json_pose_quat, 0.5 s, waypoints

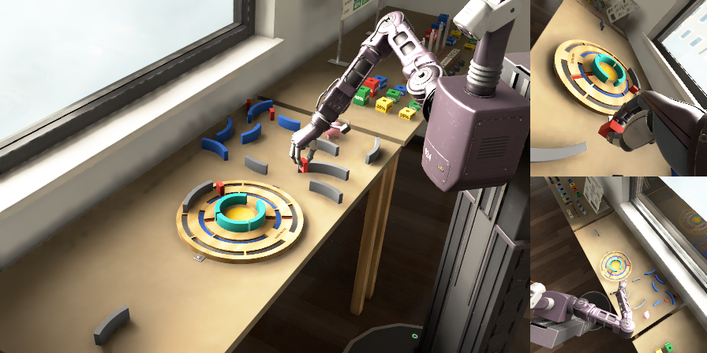R 317 -358 897, 0 0 -100, 99 13 0, 9, tips 12 27 104, 19 48 105, 6 49 105, -8 35 48, -17 32 45. Base. Camera 798 1035 1847, -21 -80 -56, -97 23 3
{"arm": {"position": [0.317, -0.358, 0.897], "rotation": [0.001, -0.660, -0.751, 0.000], "gripper": 0.009, "thumb": [0.012, 0.027, 0.104], "index": [0.019, 0.048, 0.105], "middle": [0.006, 0.049, 0.105], "ring": [-0.008, 0.035, 0.048], "little": [-0.017, 0.032, 0.045]}, "base": [0.000, 0.000, 0.000]}

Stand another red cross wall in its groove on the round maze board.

{"arm": {"position": [0.343, -0.252, 0.907], "rotation": [0.000, -0.573, -0.820, 0.000], "gripper": 0.000, "thumb": [0.014, 0.041, 0.100], "index": [0.019, 0.041, 0.103], "middle": [0.005, 0.043, 0.102], "ring": [-0.008, 0.034, 0.048], "little": [-0.017, 0.033, 0.046]}}
